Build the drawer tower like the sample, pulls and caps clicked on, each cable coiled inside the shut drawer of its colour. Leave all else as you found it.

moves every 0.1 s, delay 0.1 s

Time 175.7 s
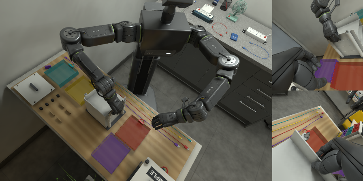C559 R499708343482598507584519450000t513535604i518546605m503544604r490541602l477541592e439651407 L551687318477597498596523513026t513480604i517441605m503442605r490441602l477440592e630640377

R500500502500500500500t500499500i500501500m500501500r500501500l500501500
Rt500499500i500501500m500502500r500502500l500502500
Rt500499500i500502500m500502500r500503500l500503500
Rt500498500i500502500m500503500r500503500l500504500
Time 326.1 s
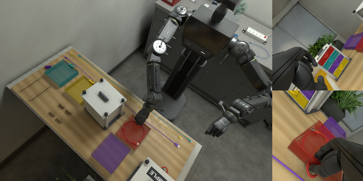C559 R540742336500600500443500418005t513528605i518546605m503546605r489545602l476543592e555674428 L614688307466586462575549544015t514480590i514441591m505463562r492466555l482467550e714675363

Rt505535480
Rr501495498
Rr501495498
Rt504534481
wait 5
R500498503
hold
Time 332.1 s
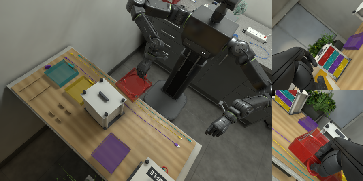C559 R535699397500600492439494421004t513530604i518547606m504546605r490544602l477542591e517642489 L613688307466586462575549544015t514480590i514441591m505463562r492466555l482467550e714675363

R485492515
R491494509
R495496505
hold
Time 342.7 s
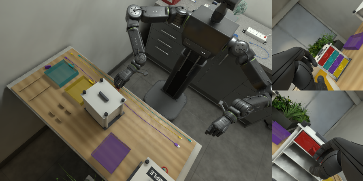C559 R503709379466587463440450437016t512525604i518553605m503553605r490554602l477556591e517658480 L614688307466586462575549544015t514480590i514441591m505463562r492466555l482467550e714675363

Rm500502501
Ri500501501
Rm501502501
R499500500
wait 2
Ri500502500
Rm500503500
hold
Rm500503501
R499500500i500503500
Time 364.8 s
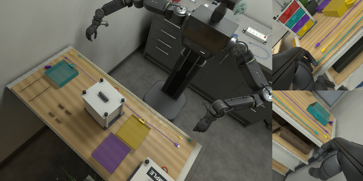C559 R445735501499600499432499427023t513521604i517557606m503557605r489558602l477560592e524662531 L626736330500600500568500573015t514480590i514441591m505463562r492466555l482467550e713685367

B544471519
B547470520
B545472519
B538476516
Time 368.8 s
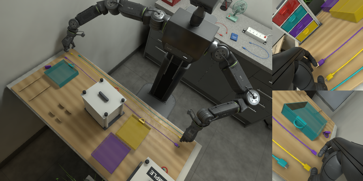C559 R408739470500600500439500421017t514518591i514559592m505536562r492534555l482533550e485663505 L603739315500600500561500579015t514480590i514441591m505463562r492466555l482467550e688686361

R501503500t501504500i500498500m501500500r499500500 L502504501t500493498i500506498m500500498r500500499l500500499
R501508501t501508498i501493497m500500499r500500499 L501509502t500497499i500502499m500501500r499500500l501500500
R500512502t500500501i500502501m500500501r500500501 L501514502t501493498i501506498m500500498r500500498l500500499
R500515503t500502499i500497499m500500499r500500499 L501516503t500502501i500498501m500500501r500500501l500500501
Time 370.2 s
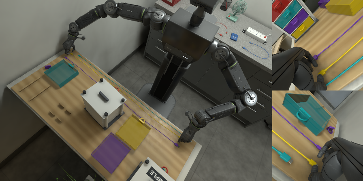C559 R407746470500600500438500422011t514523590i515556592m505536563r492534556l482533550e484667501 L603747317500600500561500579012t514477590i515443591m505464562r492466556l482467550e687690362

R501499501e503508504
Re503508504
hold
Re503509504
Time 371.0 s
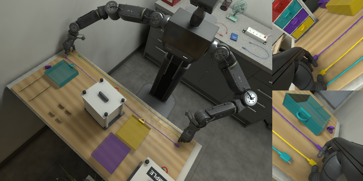C559 R407747470500600501438501421011t514523591i515556592m505536563r492534556l482533550e485671503 L603746316500600500561500579012t514477590i515443591m505464562r492466556l482467550e687690362

Re504512503
Re505514503
Re506516503
Re505516502
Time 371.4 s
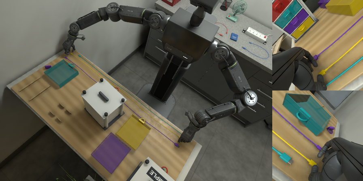C559 R408747470501600501438501421011t514523591i515556592m505536563r492534556l482533550e487675505 L603746316500600500561500579012t514477590i515443591m505464562r492466556l482467550e687690362

Re506518501
Re506520499
R500498500e507522497
Re506518496
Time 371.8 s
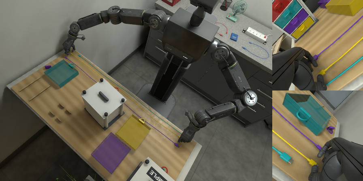C559 R407747470501600500438501421011t514523591i515556592m505536563r492534556l482533550e489681505 L603746317500600500561500579012t514477590i515443591m505464562r492466556l482467550e687690362

R501498501
hold
hold
R501499500
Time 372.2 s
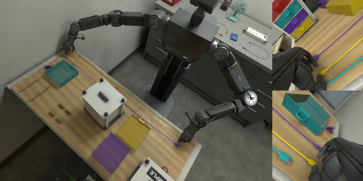C559 R407747471500600500438501422011t514523591i515556592m505536563r492534556l482533550e490685505 L603746316500600500561500579012t514477590i515443591m505464562r492466556l482467550e687690362

hold
hold
R501500500 L501501500
R501502501 L501503500
R501505501 L501506501
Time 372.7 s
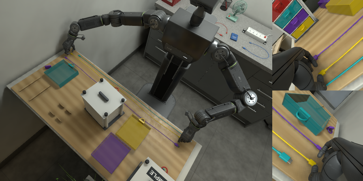C559 R407747470500600500438501421011t514523591i515556592m505536563r492534556l482533550e490685504 L603747316500600500561500579012t514477590i515443591m505464562r492466556l482467550e687690362

R501507500 L501508501500500501500
R501507500 L501508501
R502505501 L501506500
hold
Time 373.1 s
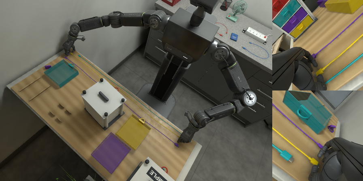C559 R407749471500600500438501422011t514523591i515556592m505536563r492534556l482533550e490687503 L603749317500600500561500579012t514477590i515443591m505464562r492466556l482467550e687691363

hold
R501499500
hold
hold
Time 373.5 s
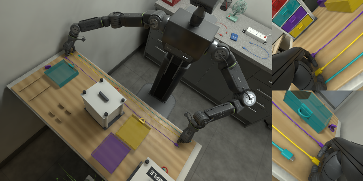C559 R407750471500600500438500421011t514523591i515556592m505536563r492534556l482533550e490687503 L603750316500600500561500579012t514477590i515443591m505464562r492466556l482467550e687691363

Rt500502500i500498500 Lt500498500i500502500
Rt500505500i500495500 Lt500495500i500504500
hold
Ri500495500 Li500504500
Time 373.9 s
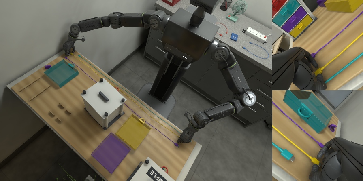C559 R407750471500600500438500421007t514525591i515554592m505536563r492534556l482533550e490687502 L603750316500600500561500579008t514475590i515446591m505464562r492466556l482467550e687691363

Ri501495500 Li500504500
Rt500501500i501495500 Lt500499500i500504500
Rt500502500i501495500 Lt500499500i500504500
Rt500501499i500497498 Lt500498500i500505500
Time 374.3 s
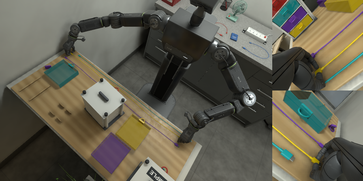C559 R407750471500600500438500421002t514527591i516549592m505536563r492534556l482533550e490687502 L603750316500600500561500579003t514472590i515450591m505464562r492466556l482467550e687691363

Rt501509494i502490493m500500498r500500498l501500499 Lt500497500i500499500
Rt502517490i503484488m500500497l501500498 Lt501494497i501506497m500500499r500500499l500500499
Rt503519488i504482487r500500497 Lt502487492i503513491m500500497r500500497l501500498
Rt503520488i503480486m500500497l500500498 Lt503481487i504519486
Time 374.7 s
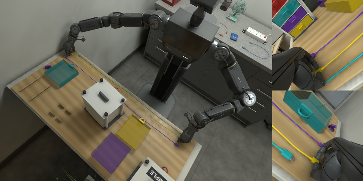C559 R407750471500600500438500421001t514528590i516548592m505536560r492534554l482533548e490687502 L603750316500600500561500579001t515471590i515451591m505463561r492466554l482467549e687691363

Ri504480485m500500497r500500498l500500498 Lm500500497l501500498
Rr500500498 Lt503480487i505520486m500500497r500500498l501500498
Rm500500497r500500498l500500498 L501500501i504520486r500500498
Lm500500497r500500498l500500498
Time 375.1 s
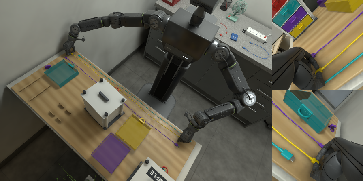C559 R407750471500600500438500421001t514528590i515547592m505536557r492533552l482533546e490687502 L603750316500600500561500579001t515471590i515451592m505463558r492466552l483467547e687691363

Rt504521486m500500497r500500498l500501498
Lm500500498r500500498l500500498
Rm500501498r500500498l500501498
R503497499499499500500 L501498500m500499498r500500498l500499498
R504493497498499499500 L502494500499502500500
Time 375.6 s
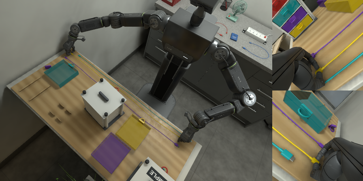C559 R407750471500600500438500421001t514528590i515547592m505537554r492533549l482535544e490687502 L603750317500600500561500579001t515471591i515451592m505463555r492467550l482467545e687691363

R507486494497499498500m500501499r500501499l500501499 L502488500499503501500
R511479491495498497500 L503481500498505501500r500499499l500499499
R515471487494498496500 L504474499498506502500
R518466484492497495500 L505469498497507503500
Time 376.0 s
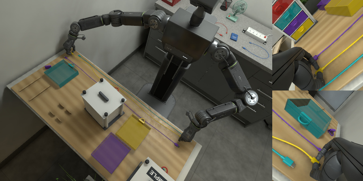C559 R410745468503600496440499420002t515528591i515547592m505538553r492534548l482535543e491685505 L604745316499600499564502577001t515471591i515452592m505462553r492466548l482466543e688689363

R515473487494498496500r499501499 L504476499
R509485493 L503487500499503501500t502479485r499499499l500499500
hold
hold
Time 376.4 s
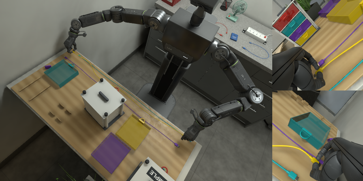C559 R414737464507599490441496419002t515528591i515547592m505538552r491535547l482536542e492681510 L605738316497600496568505573001t515471591i515452592m505462553r492465547l482465543e691684363

hold
hold
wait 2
R501499502
hold
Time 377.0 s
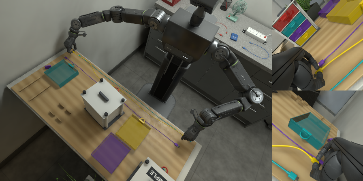C559 R414737464507599490441496419002t515528591i515547592m505538552r491535547l482536542e492681510 L605738316497600496568505573001t515471591i515452592m505462553r491465547l482465543e691684363

hold
hold
R511482492496499498500 L503483499499503502500
R519464483492498497500 L506467497497507504500
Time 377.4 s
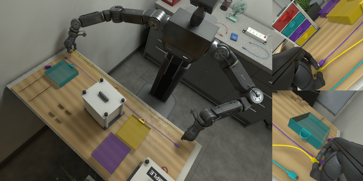C559 R414737464508599490441496419002t515528591i515547592m505538552r491535547l482536542e492681511 L605738316497600497568505573001t515471591i515452592m505462553r491465547l482465543e692683363

R526452478490498496500 L509455495495509505500
R529449477489498497500 L511453495495509506500
R529449477489499499500 L511453494495507506500
R529450477489500501500 L511452494495507507500
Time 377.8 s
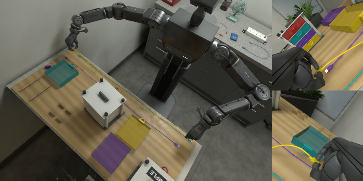C559 R421723457512597480442490419002t515528591i515547592m505538552r491535547l482536542e495679517 L607725314491599492574512566001t515471591i515452592m505462553r491465547l482465543e696675363

R529450478490501503500 L511452493495506507500
R530450478491502504500 L512452492494505508500
R531450478491502507500 L514451491494504509500
R532450478491502509500e513508510 L516451490493504510500
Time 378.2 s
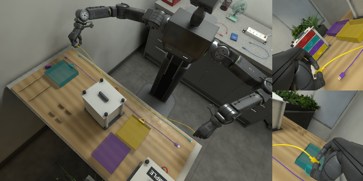C559 R431705449508595469442479421002t515528591i515547592m505538552r491535547l482536542e500682522 L610708311483598487578522559001t515471591i515452592m505462553r491465547l482465543e702664367

R532451478490503511500e513508509 L518451489493504510500
R532451478489503512500e511508507 L519451488492504511500
R532451478488503513500 L520451487492503512500
R532451478488503514500 L520451487492503513500
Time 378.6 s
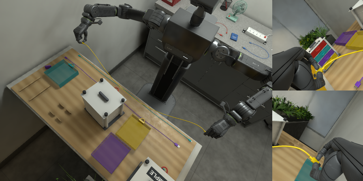C559 R442688440495591458443463426002t515528591i515547592m505538552r491535547l482536542e505685525 L615690307470593479577536553001t515471591i515452592m505462553r491465547l482465543e706652372

R531452478487502514500 L520451487492502513500
R531452479486502513500 L519451488492501513500
R530452479484501512500 L517452488493501512500
R529450479483500511500 L515452488493501512500
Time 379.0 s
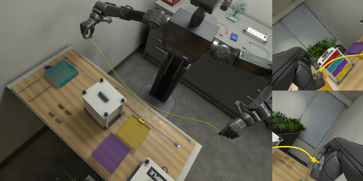C559 R452671432479581446448444436002t515528591i515547592m505538552r491535547l482536542e506688525 L622673302456585472572552546001t515471591i515452592m505462553r491465547l482465543e709647378

R526448477480498511500e492500492 L512451486494500513500
R523446476478496511500 L510449483494500515500
R521445474476494511500 L507448480495500515500
R519445473475492511500 L505448478495499515500
